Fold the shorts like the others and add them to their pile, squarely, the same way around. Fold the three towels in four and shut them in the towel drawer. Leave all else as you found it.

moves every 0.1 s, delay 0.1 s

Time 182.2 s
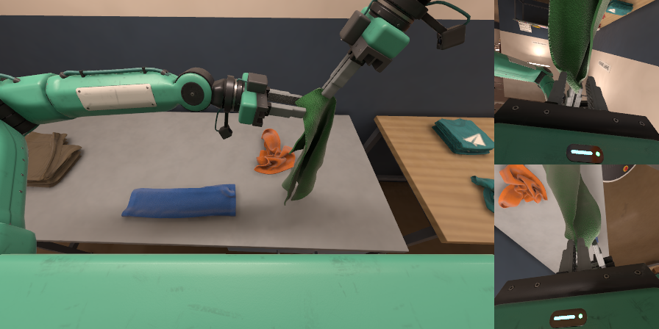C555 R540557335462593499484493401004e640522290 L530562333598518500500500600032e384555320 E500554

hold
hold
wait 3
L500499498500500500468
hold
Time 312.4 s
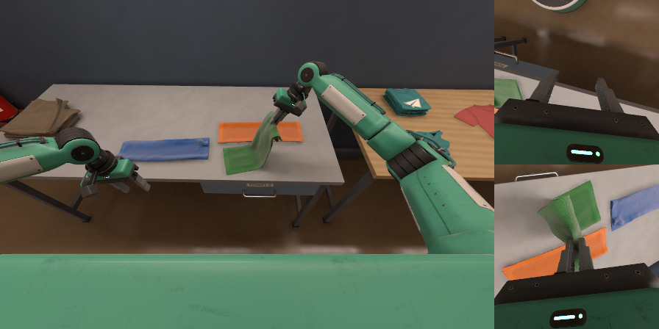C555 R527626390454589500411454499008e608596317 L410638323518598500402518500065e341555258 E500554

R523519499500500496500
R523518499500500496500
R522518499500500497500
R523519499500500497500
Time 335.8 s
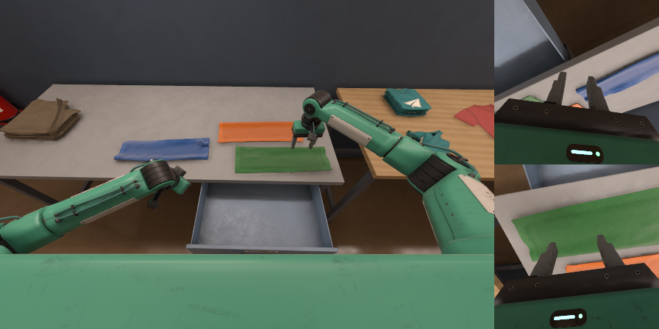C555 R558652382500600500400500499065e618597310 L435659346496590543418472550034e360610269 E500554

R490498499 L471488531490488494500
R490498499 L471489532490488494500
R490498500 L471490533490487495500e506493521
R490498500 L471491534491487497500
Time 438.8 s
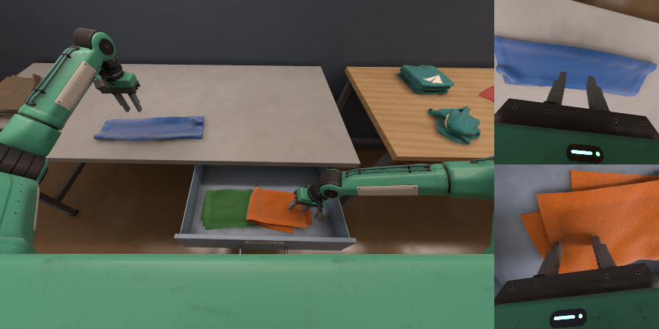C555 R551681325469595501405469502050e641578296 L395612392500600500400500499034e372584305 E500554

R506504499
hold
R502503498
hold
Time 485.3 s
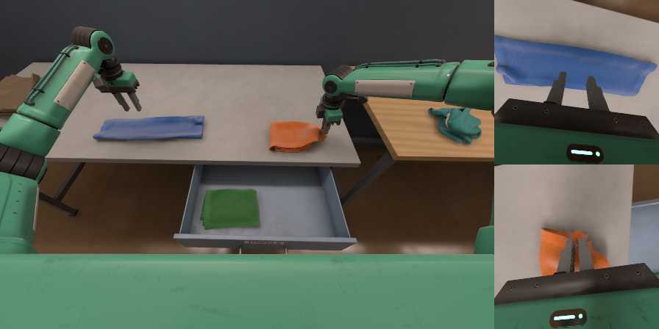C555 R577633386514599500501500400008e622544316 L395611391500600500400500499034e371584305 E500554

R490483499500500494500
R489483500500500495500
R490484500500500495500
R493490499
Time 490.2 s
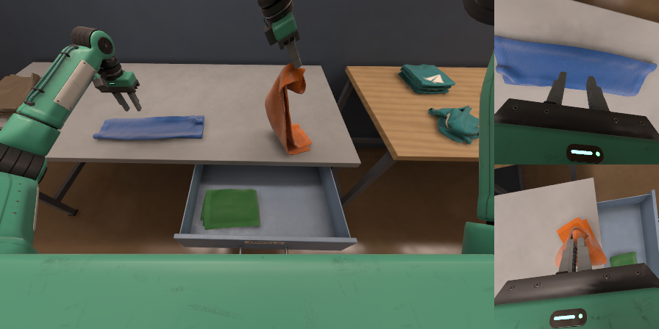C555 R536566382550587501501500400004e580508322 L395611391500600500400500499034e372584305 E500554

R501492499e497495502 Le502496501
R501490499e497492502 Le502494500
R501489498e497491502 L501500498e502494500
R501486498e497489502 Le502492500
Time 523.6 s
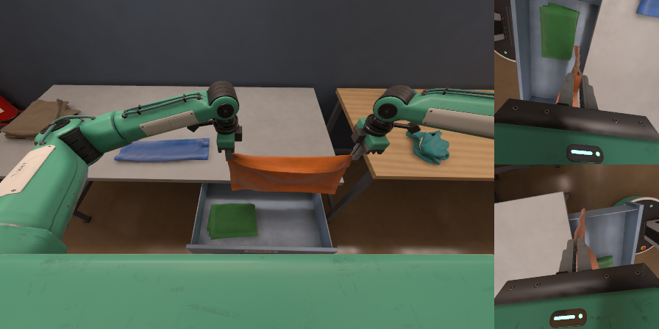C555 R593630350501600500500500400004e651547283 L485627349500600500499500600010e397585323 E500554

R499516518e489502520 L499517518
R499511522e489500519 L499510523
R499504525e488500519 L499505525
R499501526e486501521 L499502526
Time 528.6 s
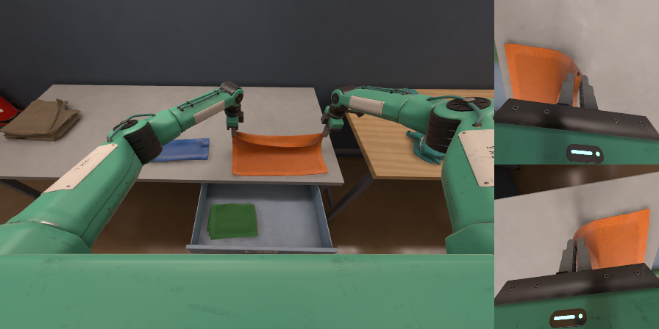C555 R593662409500600505501505400004e612568322 L485658407500600505500495600010e429590330 E500554

R499499495498500500500 L499501494499500500500
R500501489495500500500 L499504486496500500500
R500503484493500499500 L499507481493500500500
R500504483492500499500 L499508480492499500500
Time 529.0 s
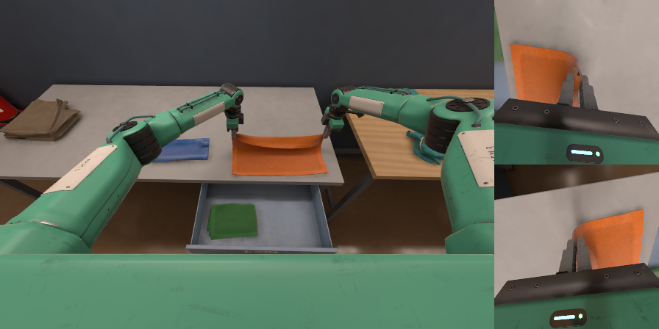C555 R593662406500600501501501400004e612569322 L485659403500600501500499600010e428591329 E500554

R500506484492500500500 L500509480491499499500
R500507484491501500500 L500509481491500499500
R500507485491501499500 L499510482492500500500
R500506486491500499500 L499510482492500500500
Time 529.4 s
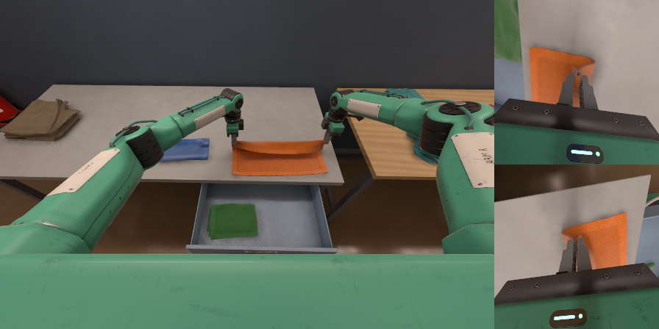C555 R593666400500599488500488401004e611571322 L485663396501599488499512599010e429594328 E500554

R500507486491500500500 L499511482491500500500
R500508486491500500500 L500511483491500500500
R501509486492500500500 L500511483492500500500
R500510486493500500500 L500512484493500500500
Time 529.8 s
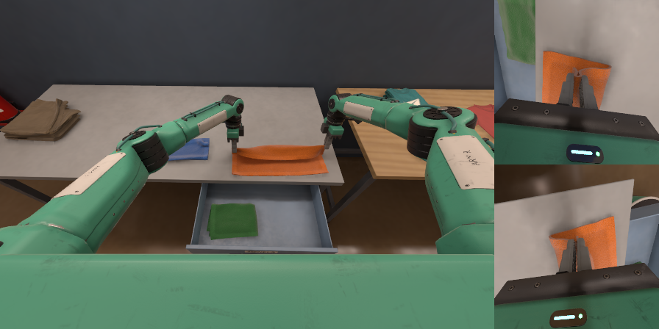C555 R594670395500597476500476403004e607575324 L485669389500597476499524597010e432597327 E500554

R499510487493500500500 L500513485494500500500
R499511488493500499500 L500513486494500500500
R499508490495500499500 L499510489496500500500
R499503494 L498504493498500500500
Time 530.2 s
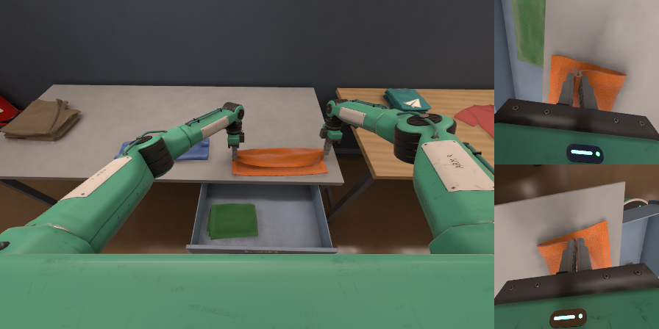C555 R594675390501594466500466406004e602581325 L486675383500594466499534594010e435600325 E500554

hold
hold
L499499499
hold
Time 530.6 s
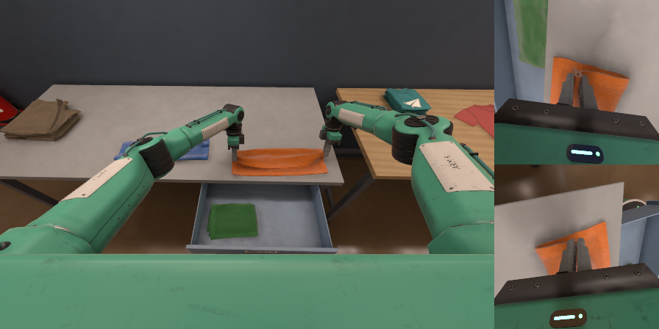C555 R594676389501594466500466406004e602582325 L485675382500594466499534594010e435601325 E500554

hold
R500498498
hold
hold
R499498497
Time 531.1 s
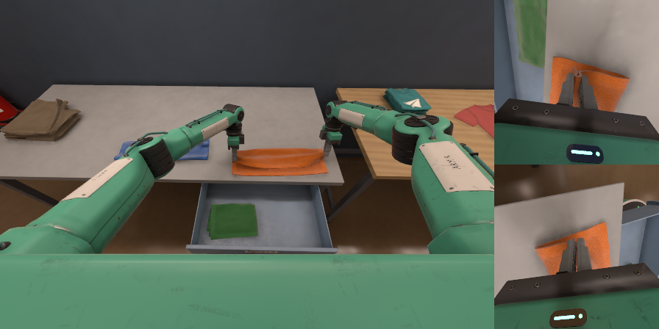C555 R594675389501594466500466406004e602582325 L486675382500594466499534594010e435601325 E500554

hold
hold
R500498494499500501500 L499499494499500500500e503497502
R501498489498499501500e500498501 L499499490498501500500
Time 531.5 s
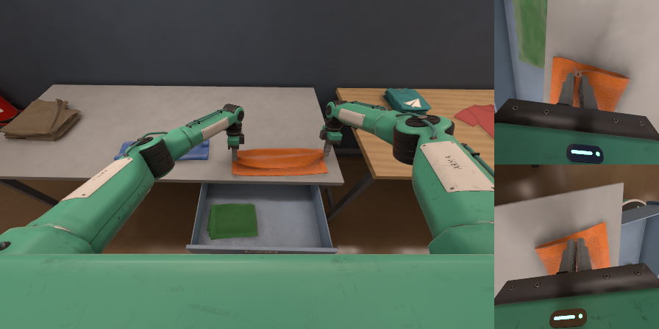C555 R594675389501594466500466406004e602581324 L486675382500594466499534594010e435601325 E500554

R501500489e502498499 L498501490
R499502492501500500500e504500497 L499503491501500500500
R499505494504500500500e507501496 L499506494504500500500
R500507495505500500500 L499508496506500500500
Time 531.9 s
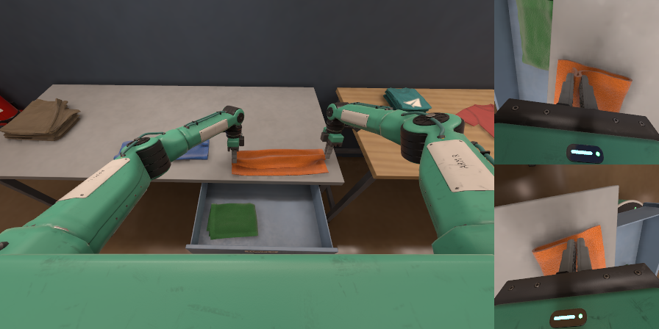C555 R595676386500594465501465406004e606579323 L485676379500594465500535594010e432601325 E500554

R500508496507500500500 L499508497507500500500
R499506498509500500500 L499507498508500499500
R499504499509500500500 L499506499509500499500
R499504499509500500500 L499505499509500500500
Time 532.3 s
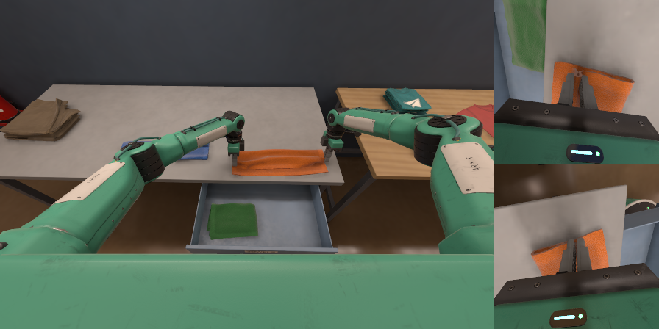C555 R595680385500597475501475403004e612578320 L485680379500597475500525597010e426604323 E500554

R499503499510500500500 L499503500509500500500
R499502500509500500500 L499502500509500500500
R499501500506500500500 L499501499506500500500
hold
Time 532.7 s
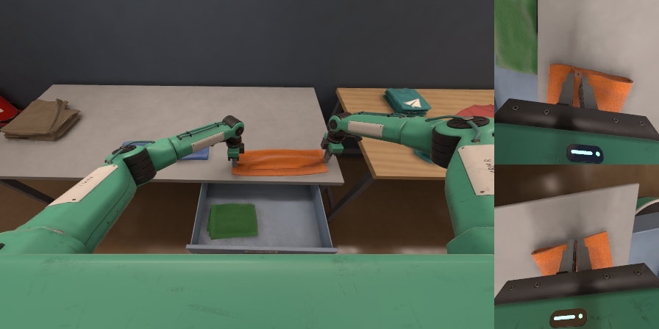C555 R595682385500599488501488401004e618576317 L485682379500599488500512599010e421605322 E500554

hold
hold
hold
R499493499496500500500
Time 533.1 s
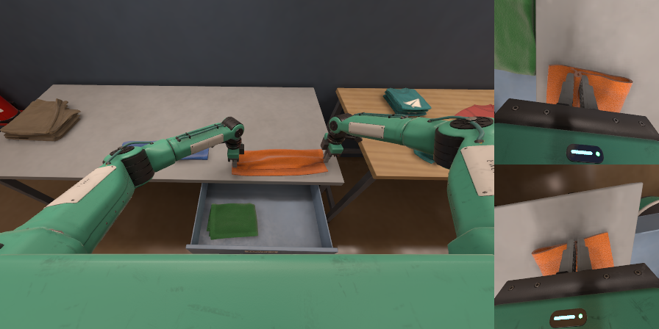C555 R595682385500599489501489401004e619576316 L485682379500599490500510599010e420605321 E500554

R499487500492500500500
R498485501491501500500
R498486500490500500500
R500486499490500500500
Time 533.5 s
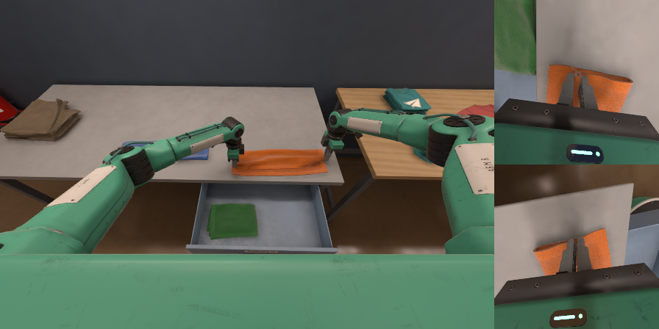C555 R595677386500598479500479402004e614576320 L485682379500599490500510599010e420605321 E500554

R499486498489500499500
R499486497489500499500
R498487497489500500500
R499491497493500500500
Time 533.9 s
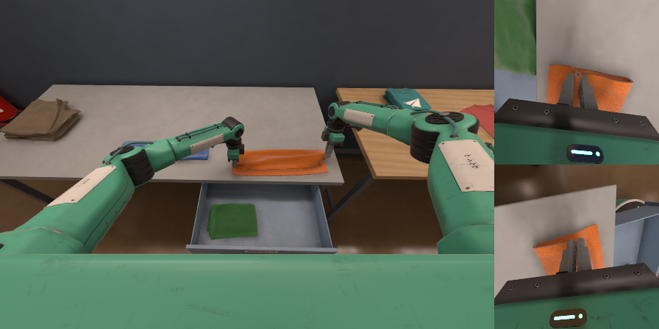C555 R595673386500594466501466406004e608577323 L485682379500599490500510599010e420605321 E500554

hold
R500498498
Re491500504
hold
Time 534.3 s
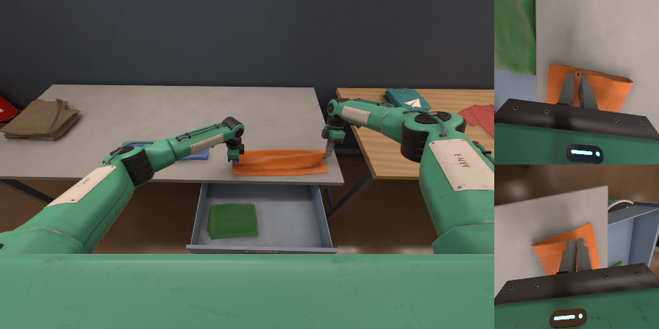C555 R595671385500592460501460408004e605578324 L485682379500599490500510599010e420605321 E500554

hold
hold
hold
hold
R497500497499500500500
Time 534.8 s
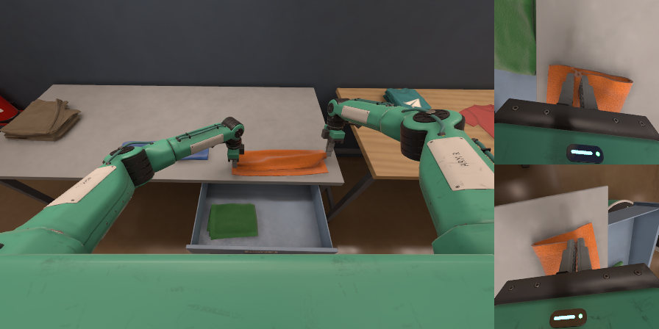C555 R595671386500592460501460408004e605578324 L485682379500599490500510599010e420605321 E500554

R496502496
R495503495499500499500
R496503495
R497502496
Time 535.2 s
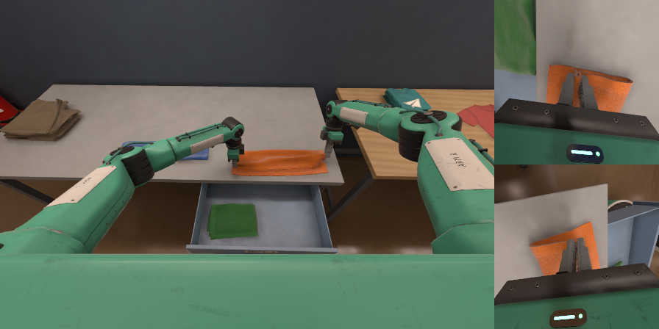C555 R593673385500591459500459409004e604578325 L485682379500599490500510599010e420605321 E500554

hold
R499498498
hold
R499498498500500500518
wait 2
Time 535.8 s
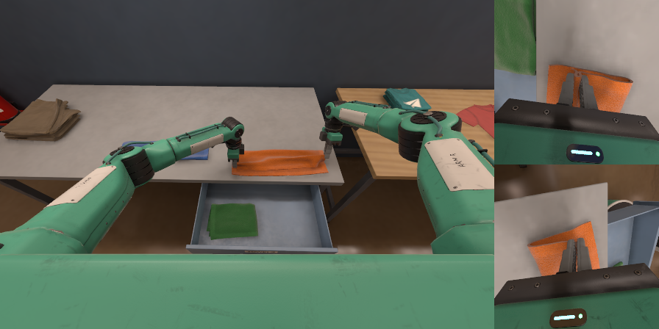C555 R593673384500591459500459409020e604579324 L485682379500599490500510599010e420605321 E500554

hold
hold
hold
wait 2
L499502498506500499500
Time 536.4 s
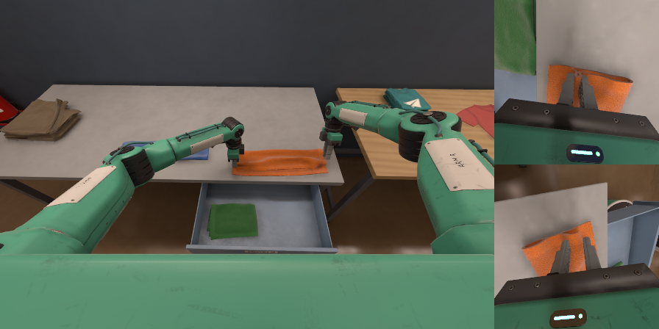C555 R593673384500591459500459409022e604579324 L485682379500599490500510599010e420605321 E500554

L500505497511500499500
L499503496508500500500
L499500498503500500500
hold
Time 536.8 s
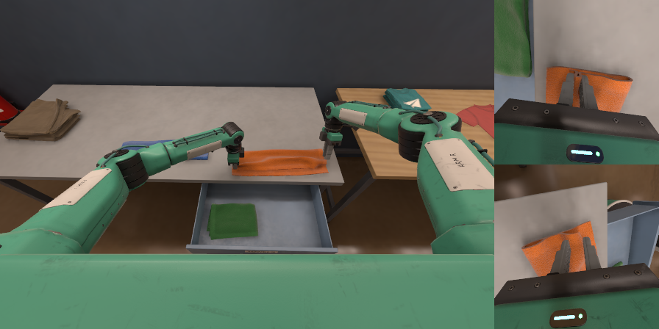C555 R593673384500591459500459409022e604579325 L486683378500600500500500600010e416607320 E500554

hold
L499499496500500500521
R499498499 L499499493
L499500492
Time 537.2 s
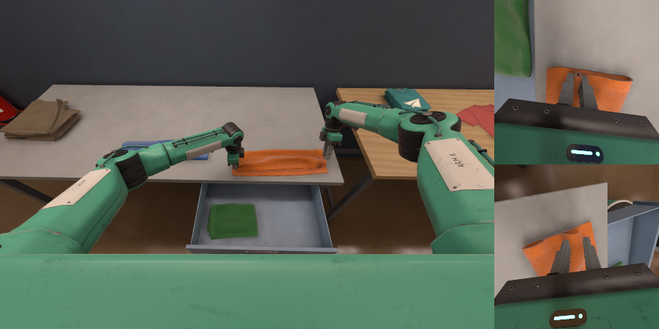C555 R593673384500591459500459409022e604579324 L485683377500600500500500600022e416607319 E500554

L500500493
hold
hold
hold
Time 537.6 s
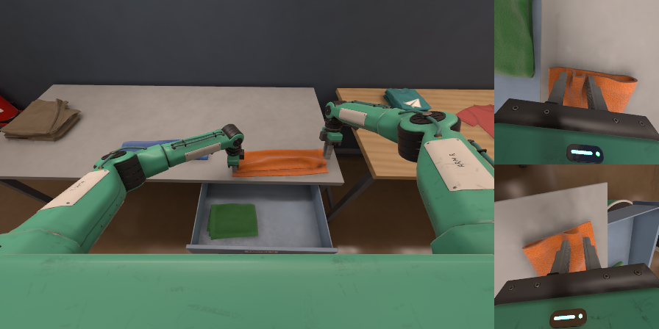C555 R593673384500591459500459409022e604579325 L486683376500600500500500600031e414607319 E500554

L499499497500500500516
L499499495
L499500494
L499500495
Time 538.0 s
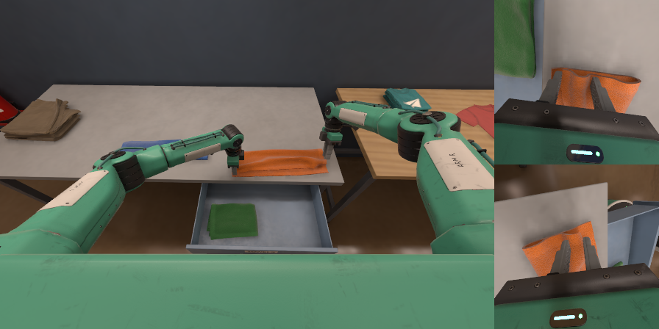C555 R593673384500591459500459409022e604579325 L486683375500600500500500600047e414607318 E500554

hold
hold
hold
R499493503506500500526 L499487500
R498489508512500500500 L499475501
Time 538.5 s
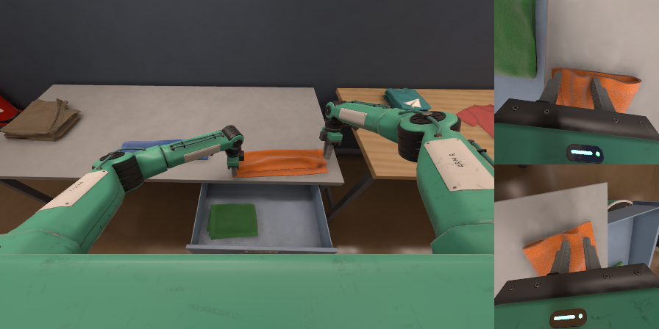C555 R593673384500591459500459409022e606577324 L485683374500600500500500600047e413607318 E500554

R498489510514500500500 L500476503e500488507
R498494511513500500500 L500485506
R498498513512500500500 L500492512
R497501514511500501500 L500495516
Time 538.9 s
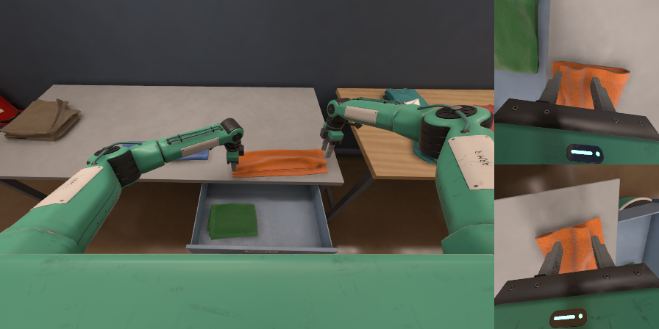C555 R592670389501597476501476403048e612573322 L485675376500600500500500600047e412604320 E500554

R497502513510500501500 L500496522
R498504513510500500500 L501497526
R498506514510500500500 L501498530
R498507514510500500500 L501498531
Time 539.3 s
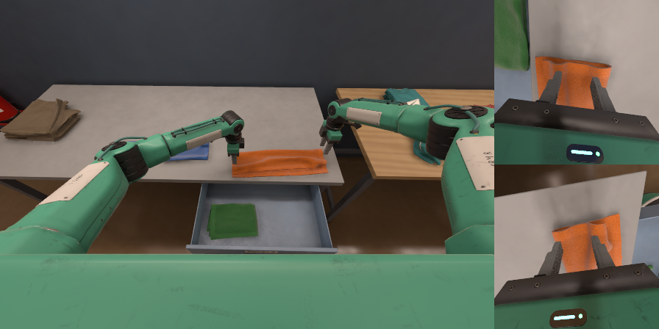C555 R591672396500600493501493400048e614573320 L486674386500600500500500600047e421601324 E500554

R498504509 L500498521
hold
R498498499501500500500
hold
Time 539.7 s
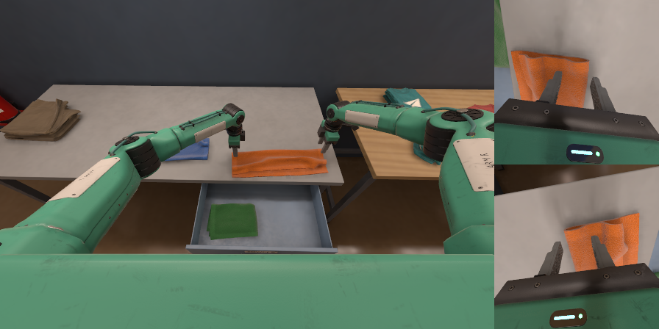C555 R591674399500600500501500400048e614574320 L486674394500600499500501600047e425600325 E500554

hold
R499505494e496502502 L498505494
R498511489 L498510489
R498513490500500499500 L497513489500499500500
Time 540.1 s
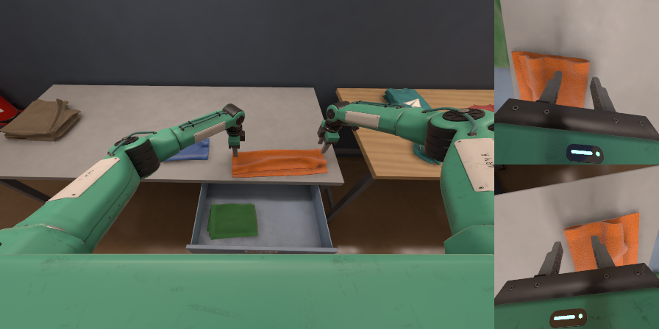C555 R591675399500600500501500400048e614573320 L486675393500600500500500600047e425600325 E500554

R498513494 L498513493
R498515497 L499515497
R499514498 L500515498
R500508499 L500509499
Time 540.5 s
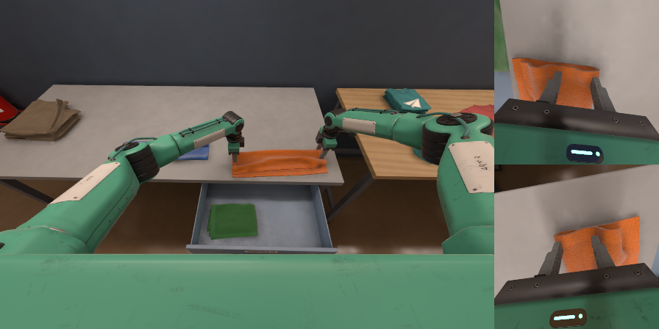C555 R590682396500600500501500400048e613578320 L486682390500600500499500600047e425604323 E500554

R499502498
hold
hold
hold
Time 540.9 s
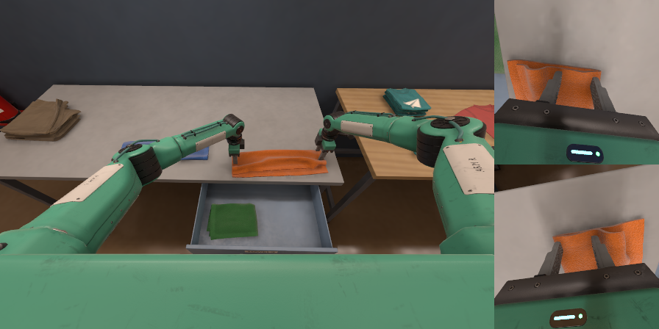C555 R590684396500600500500500400048e613578320 L486684390500600500499500600047e426605323 E500554

R499500499 L499500499
R499501499 L499501499
R499502499 L499502499
hold
L499502499
